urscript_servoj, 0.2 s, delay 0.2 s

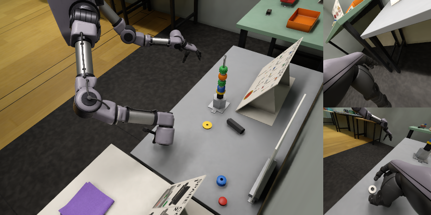R joints -24 65 88 110 -70 -66, 236 -484 749, -37 20 -91, 57 82 -5, 26, tips 15 18 125, 23 74 126, 5 44 74, -11 40 66, -27 38 59. L joints 24 -10 52 -16 -40 10, 612 171 668, 0 0 -100, -100 0 0, 96, tips 15 12 123, 26 -105 124, 5 -106 125, -16 -106 122, -40 -102 103. Torso joints 429. Base. Camera 194 -1187 1705, 8 68 -73, 97 -21 -8
servoj([-0.4214, 1.1336, 1.5324, 1.9211, -1.2297, -1.1559]) # right
rq_move(187) # right
set_thumb([0.015, 0.018, 0.125]) # right
set_index([0.023, 0.074, 0.126]) # right
set_middle([0.005, 0.044, 0.074]) # right
set_ring([-0.011, 0.040, 0.066]) # right
set_little([-0.027, 0.038, 0.059]) # right
servoj([0.4274, -0.1771, 0.9056, -0.2706, -0.7018, 0.1699]) # left
rq_move(0) # left
set_thumb([0.015, 0.012, 0.123]) # left
set_index([0.026, -0.105, 0.124]) # left
set_middle([0.005, -0.106, 0.125]) # left
set_ring([-0.016, -0.106, 0.122]) # left
set_little([-0.040, -0.102, 0.103]) # left
set_torso([0.429])
set_base([0.000, 0.000, 0.0000])

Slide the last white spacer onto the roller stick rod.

servoj([-0.3837, 1.0683, 1.4941, 1.8564, -1.2630, -1.1674]) # right
rq_move(216) # right
set_thumb([0.015, 0.025, 0.125]) # right
set_index([0.021, 0.064, 0.126]) # right
set_ring([-0.011, 0.041, 0.066]) # right
set_base([0.000, 0.000, -0.0001])
